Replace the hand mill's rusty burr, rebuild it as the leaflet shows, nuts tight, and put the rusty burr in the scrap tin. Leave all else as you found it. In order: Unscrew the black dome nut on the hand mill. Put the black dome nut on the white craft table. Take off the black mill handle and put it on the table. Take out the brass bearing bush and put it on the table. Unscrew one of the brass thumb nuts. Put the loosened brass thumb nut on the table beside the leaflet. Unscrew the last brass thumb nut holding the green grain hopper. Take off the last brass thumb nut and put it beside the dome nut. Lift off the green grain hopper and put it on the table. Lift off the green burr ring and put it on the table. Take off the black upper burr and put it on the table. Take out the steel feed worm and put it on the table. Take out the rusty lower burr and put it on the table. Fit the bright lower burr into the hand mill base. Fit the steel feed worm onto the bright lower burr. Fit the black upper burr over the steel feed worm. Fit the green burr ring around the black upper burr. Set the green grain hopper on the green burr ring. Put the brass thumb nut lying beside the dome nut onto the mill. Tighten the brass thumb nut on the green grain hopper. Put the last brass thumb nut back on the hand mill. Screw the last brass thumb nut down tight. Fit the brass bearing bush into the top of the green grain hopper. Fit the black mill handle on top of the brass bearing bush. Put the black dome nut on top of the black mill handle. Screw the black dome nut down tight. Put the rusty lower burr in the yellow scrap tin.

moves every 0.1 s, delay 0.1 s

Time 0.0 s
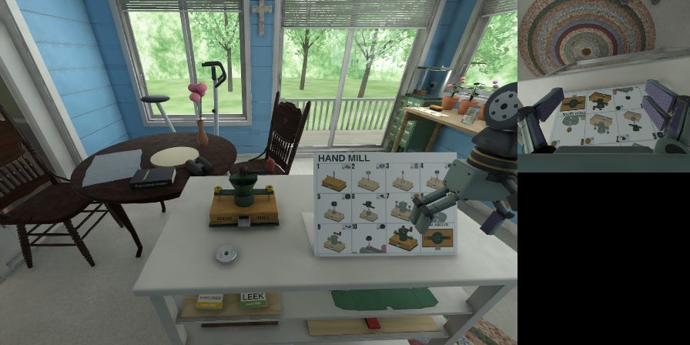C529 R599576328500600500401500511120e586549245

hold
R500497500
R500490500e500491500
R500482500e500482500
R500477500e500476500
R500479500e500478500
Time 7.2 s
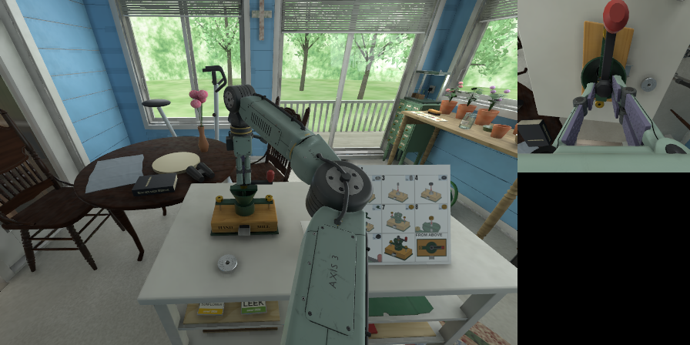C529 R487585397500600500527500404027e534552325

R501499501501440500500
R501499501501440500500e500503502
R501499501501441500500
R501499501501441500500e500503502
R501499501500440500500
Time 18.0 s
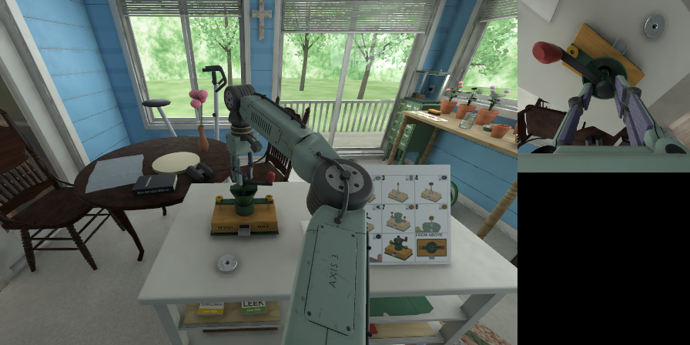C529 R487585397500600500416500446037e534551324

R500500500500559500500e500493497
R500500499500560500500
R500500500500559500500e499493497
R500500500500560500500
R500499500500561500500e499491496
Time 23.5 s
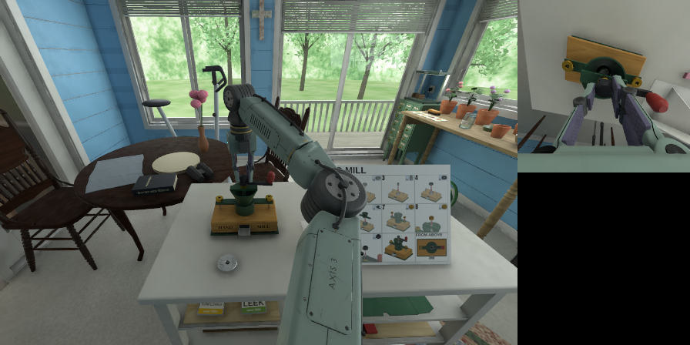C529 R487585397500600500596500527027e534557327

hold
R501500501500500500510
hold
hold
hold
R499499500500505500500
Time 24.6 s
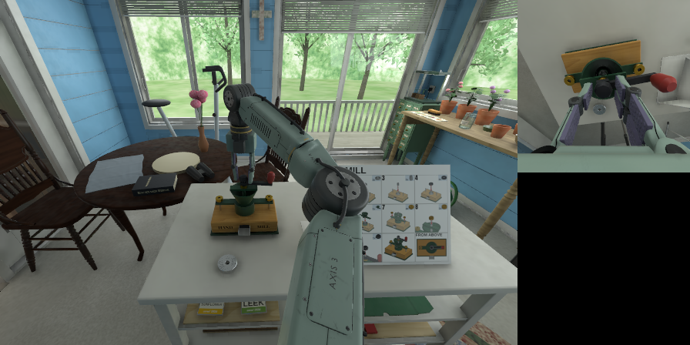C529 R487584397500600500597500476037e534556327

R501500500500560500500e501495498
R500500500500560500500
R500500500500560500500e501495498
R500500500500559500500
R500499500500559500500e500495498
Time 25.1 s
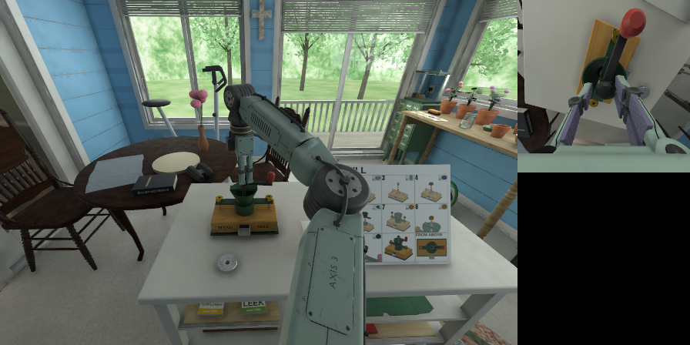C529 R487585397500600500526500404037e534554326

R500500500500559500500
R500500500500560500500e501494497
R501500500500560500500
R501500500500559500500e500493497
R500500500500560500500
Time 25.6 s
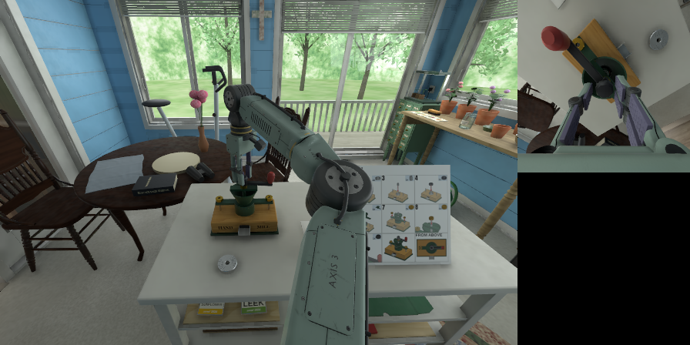C529 R487585397500600500430500429037e534552325

R500500500500559500500e500494497
R500500500500560500500
R500500500500559500500e500493496
R499500500500559501500
R500499500500560500500e499492496
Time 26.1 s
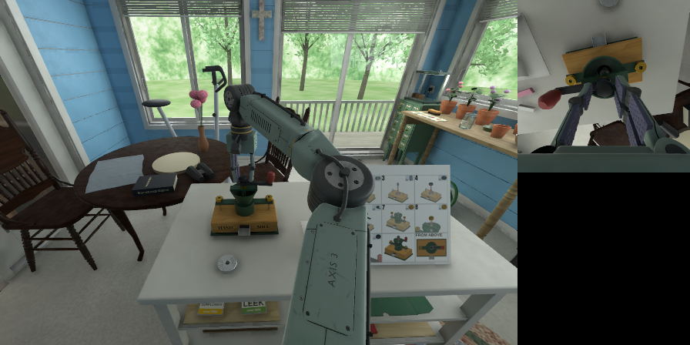C529 R487585397500600500404500526037e534549324

R500499499500560500500
R500500500500560500500e500492496
R500501500500560500500
R500500500500561500500e499491495
R499500500500559500500
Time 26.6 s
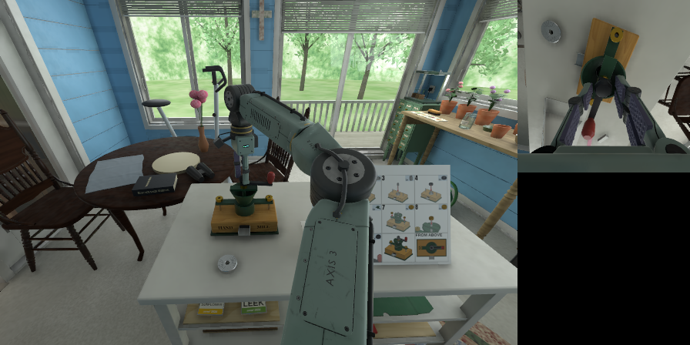C529 R487585397500600500476500597037e533545322

R500499500501557500500
R500499500500536500500
R501500500500515500500e500496498
hold
hold
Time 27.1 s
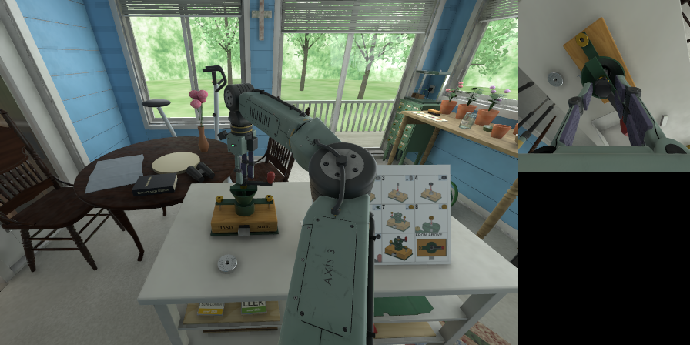C529 R487585397500600500548500587037e533542321

R499500500500500500463
hold
R500500500
hold
hold
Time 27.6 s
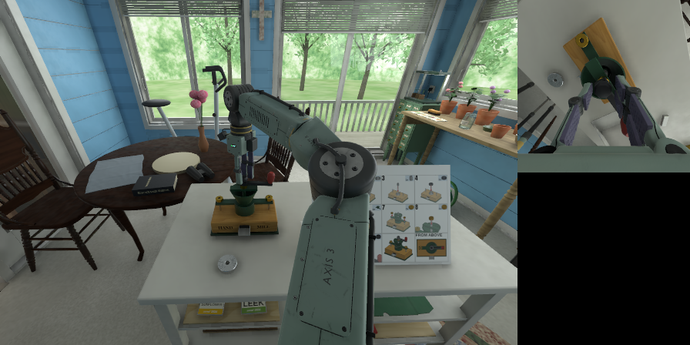C529 R487585397500600500549500587037e533542321

hold
hold
hold
hold
hold
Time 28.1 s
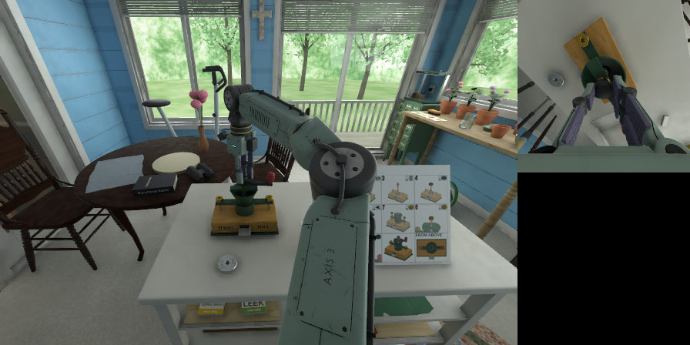C529 R487585397500600500548500587028e533542321

hold
hold
R500500501500496500500
R500500501500477500500
R501500501500455500500e502506502
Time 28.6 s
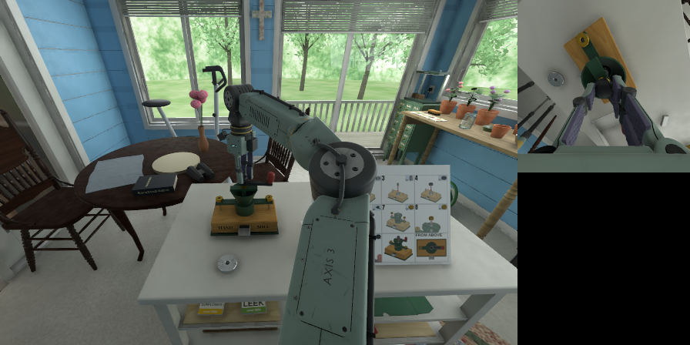C529 R487585397500600500547500588027e533542321

R501500501500443500500
R501500501500439500500e502507502
R501500501500441500500
R501500501500440500500
R501500501500439500500e501507503
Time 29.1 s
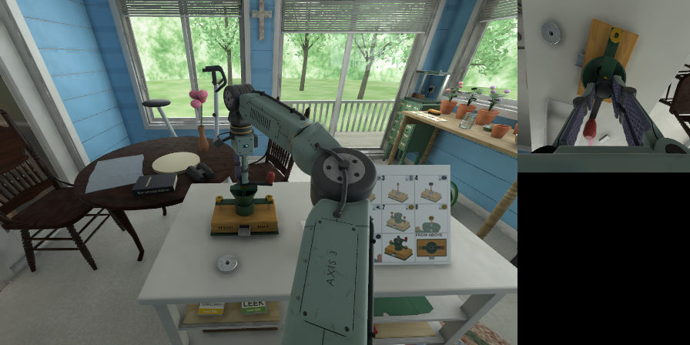C529 R487585397500600500458500591027e534545322

R501500501500439500500
R501500501500441500500e500506503
R501500501500440500500
R501500501500440500500e500505502
R501500501500440500500
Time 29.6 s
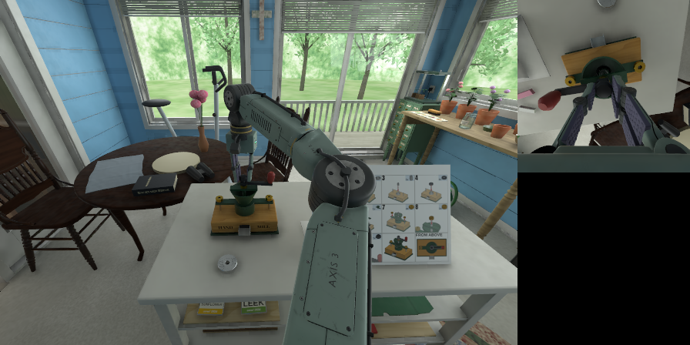C529 R487584397500600500400500507027e534549324

R501500501500440500500
R501500501500441500500e500504502
R501500501500440500500
R501500501500441500500
R501500501500440500500e499504501
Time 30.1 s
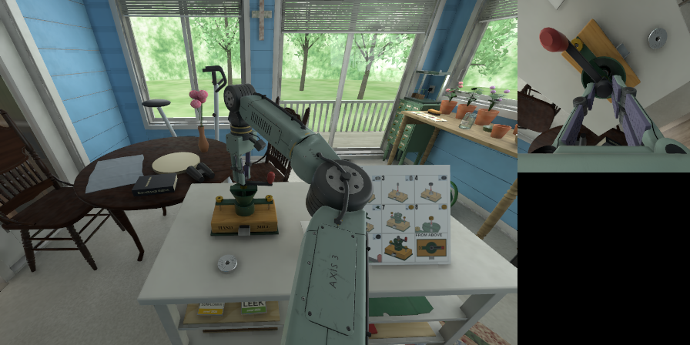C529 R487585397500600500445500417027e534552325

R501500501501439500500
R501500501501441500500
R501500501500439500500e500503501
R501500501501440500500
R501500501501441500500
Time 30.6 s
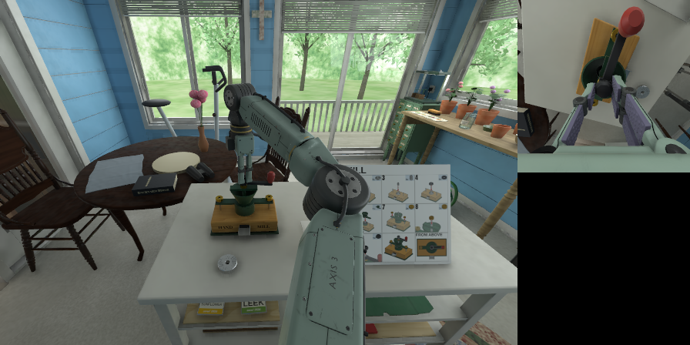C529 R487584396500600499546500411027e534554326

R501500501500441500500e499503501
R501500501501440500500
R501500501501439500500e501500500
R501500501500445500500
R501500501500463500500
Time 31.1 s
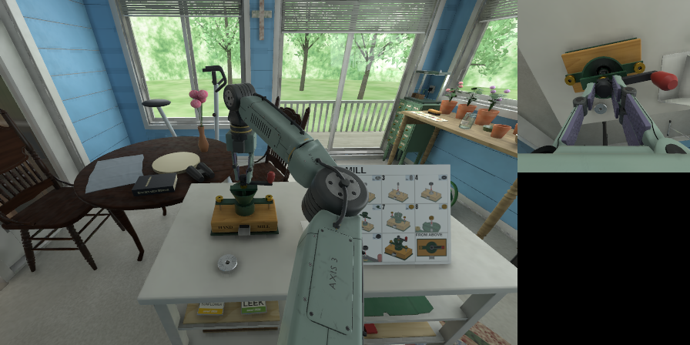C529 R487584396500600500600500495027e534556327

hold
hold
hold
R501500501500500500510
hold
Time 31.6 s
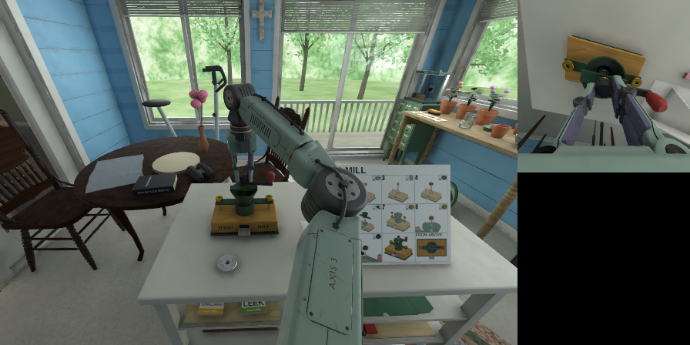C529 R487584396500600500596500528027e534556327

hold
hold
hold
hold
R500500500500513500500
R499500500500535500500e501490496
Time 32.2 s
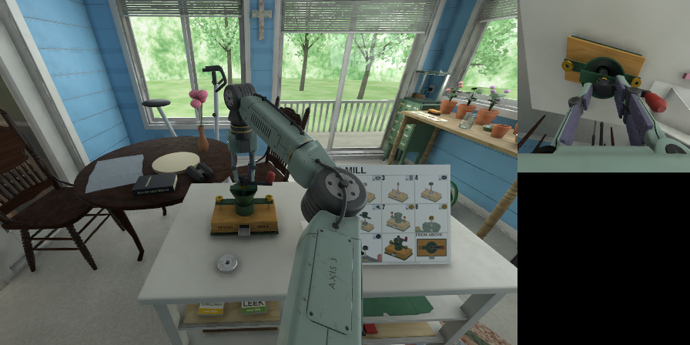C529 R487584397500600500596500528037e534556327

R499500500500552500500e502485493
R500499500501560500500
R501500500500561500500e501494497
R501500501500560500500
R500500500500559500500e500494498
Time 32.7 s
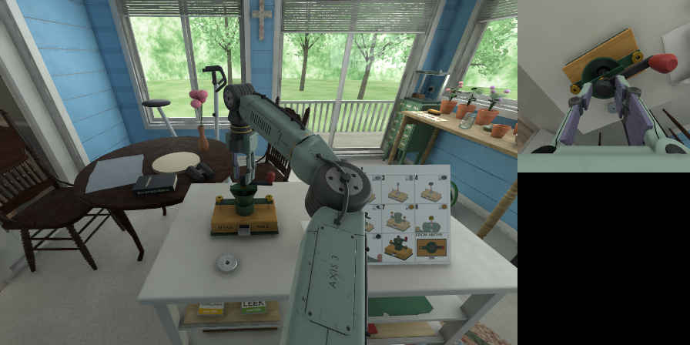C529 R487584397500600500584500446037e534552325

R500500500500559500500
R500500500500559500500e500493497
R500500500500560500500
R500499500500560500500
R500500500500560500500
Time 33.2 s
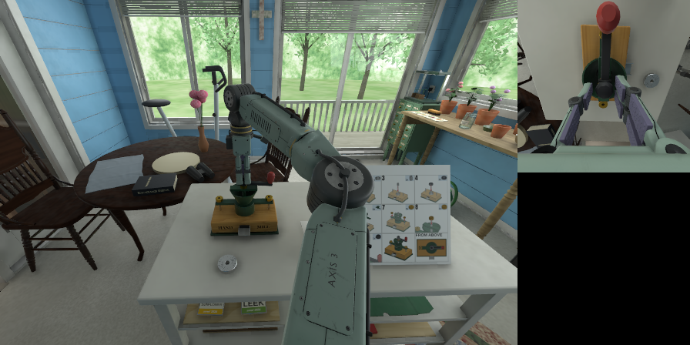C529 R487585397500600500496500400037e534549324

R500500500500559500500
R500500500500559500500e500494497
R500500500500560500500
R500500500500560500500e499492496
R500500500500560500500
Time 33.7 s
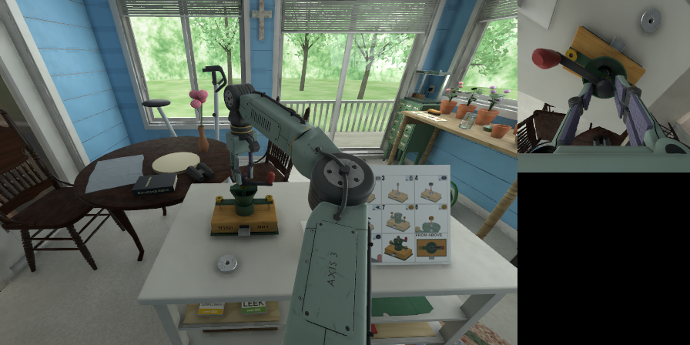C529 R487585397500600500416500446037e534548323

R501499500500560500500e499491496
R500500500500561500500
R500500500501561500500e499491496
R500500500500560500500
R500499500500559501500
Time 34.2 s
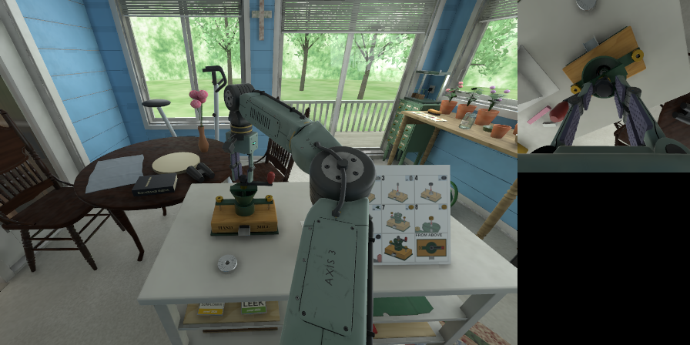C529 R487585397500600500417500556037e533544322

R500500500500559501500
R500501500500560500500e501502501
R500500500500561500500
R499500500500560500500
R500500500500547500500
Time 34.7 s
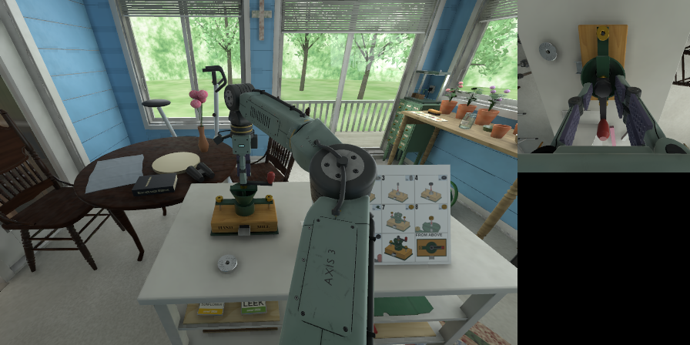C529 R487584397500600500508500600037e533543321

R500500499500525500500
hold
R500500500500500500500
R500500500500500500500
hold
R500500500
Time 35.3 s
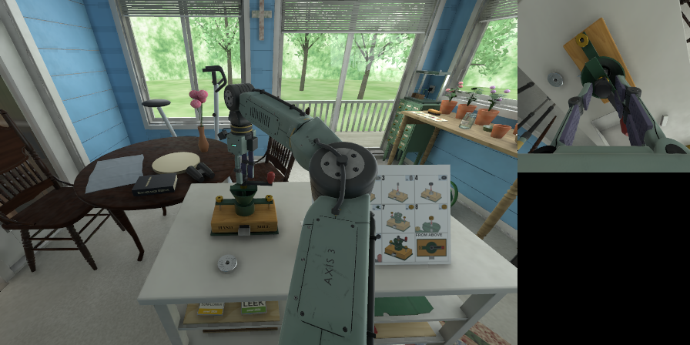C529 R487584397500600500549500587037e533542321

R500500500500500500463
hold
R500500500
hold
hold
hold
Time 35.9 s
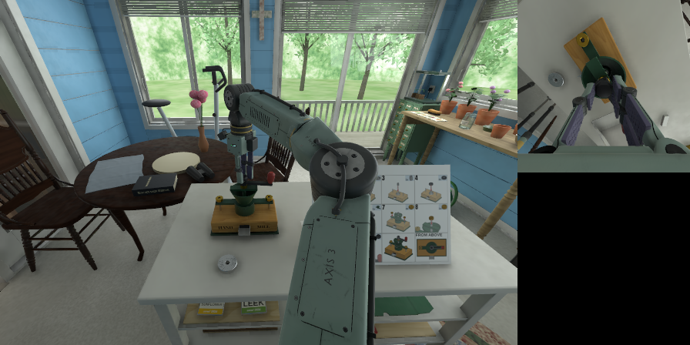C529 R487584396500600500549500587028e533542321

hold
hold
R500500501500488500500e499498499
R500499501500466500500
R500499501500448500500
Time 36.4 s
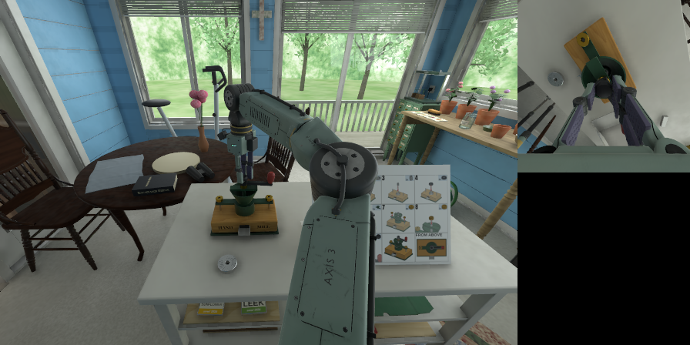C529 R487584396500600500544500590027e533542321

R500499501500442500500e502508503
R500499501500442500500
R500499501500442500500e501506502
R501499501500442500500
R501499501500442500500e500506502
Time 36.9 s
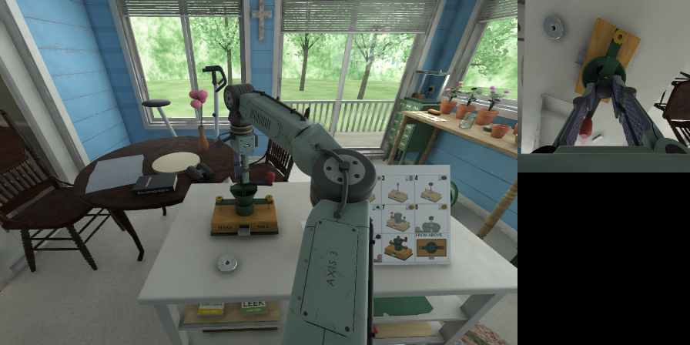C529 R487585397500600500450500586027e534546322

R501499501500441500500
R501498501500442500500
R501498500500441500500e500505503
R501498500500441500500
R501498501500441500500e499504502
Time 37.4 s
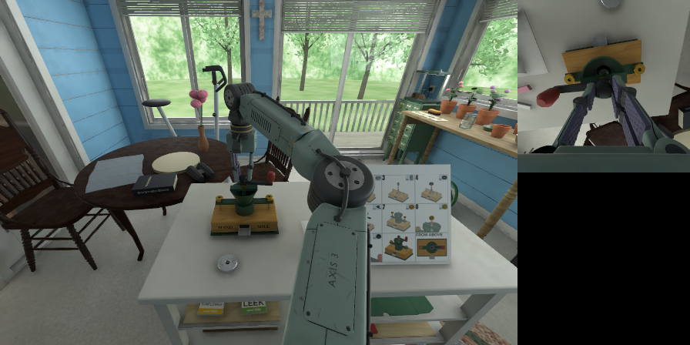C529 R487584397500600500400500501027e534549324

R501498501500442500500
R501498501501441500500e500503501
R501498501501442500500
R501498501500441500500e499502501
R501498501500441500500
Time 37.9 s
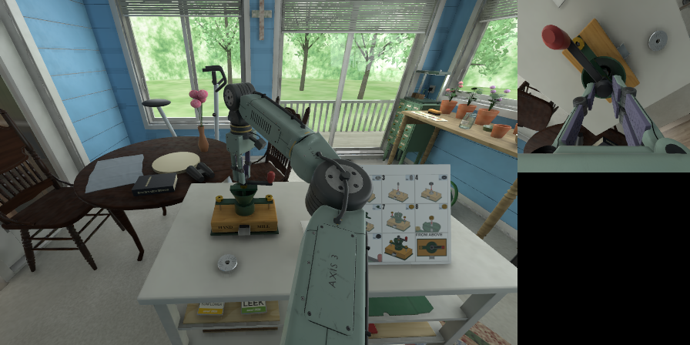C529 R487584397500600500448500415027e534552325

R502498501501441500500
R502497501501442500500e500503501
R502497501500442500500
R501497501501441500500e499500501
R501497501501441500500
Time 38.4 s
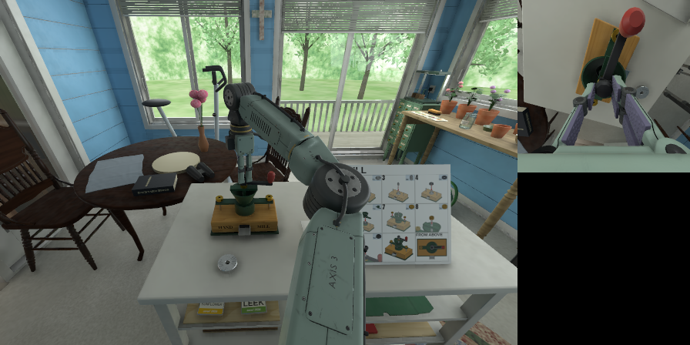C529 R487584396500600499547499411027e534554326

R501497502501441500500e499500501
R501497502501442500500
R501497502501443500500
R501497502501455500500e499500501
R501499501500476500500
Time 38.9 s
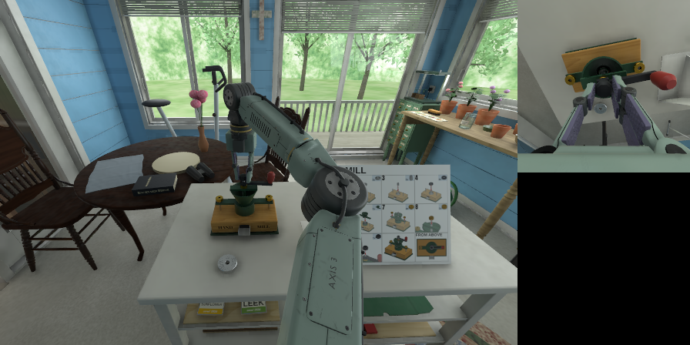C529 R487583397500600500600500495027e533556327

R501500501500493500500
hold
hold
R500491501
R497483500
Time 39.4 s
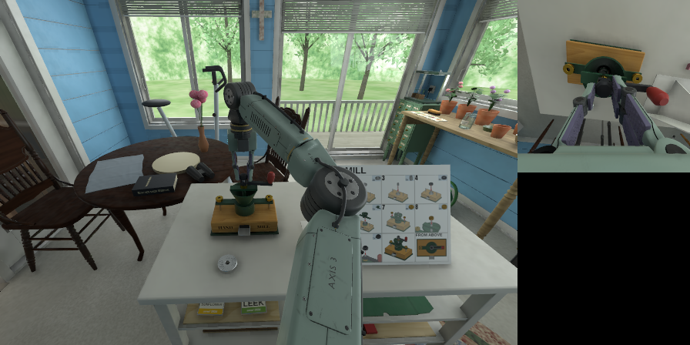C529 R487583397500600500599500517027e533556327

R486487495
R474500490500502500500
R463515487500505500500e494503503
R456525485500508500500e493499502
R453531483500512500500e492502503
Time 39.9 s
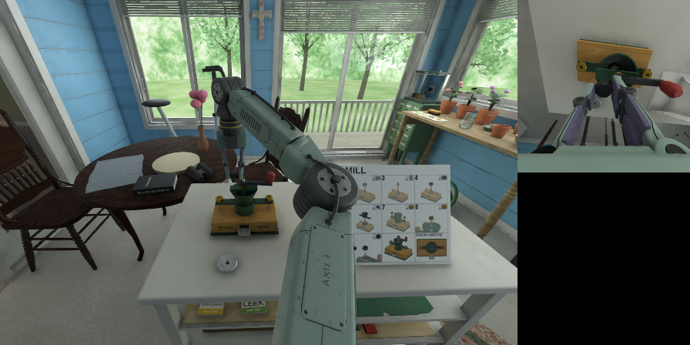C529 R480580394500600500599500515027e529554328

R453533483500515501500e490508506
R454537483500519501500e488514508
R456537484500522501500e485515509
R457538484499526501500e484515508
R458538485500530501500e482514508
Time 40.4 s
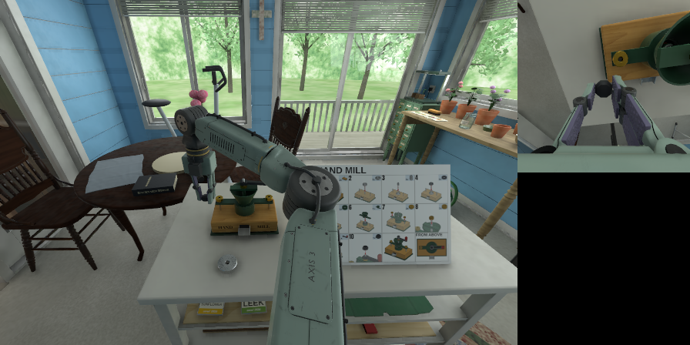C529 R454599385500600500599500485027e523558331

R459540485500534501500e480515508
R461540486500536501500e480515507
R467539488500536501500e482515506
R473537491500535500500e483515505
R484529495500526500500e490512503
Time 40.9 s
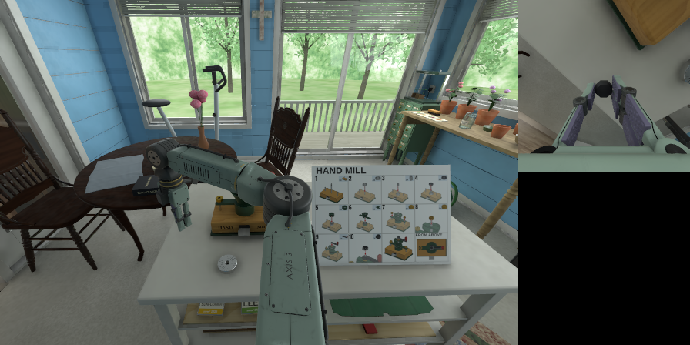C529 R434620377500600500573500432027e513566334

R492521497500516500500e497508501
R498514499500508501500
R500511499
R500507500
hold
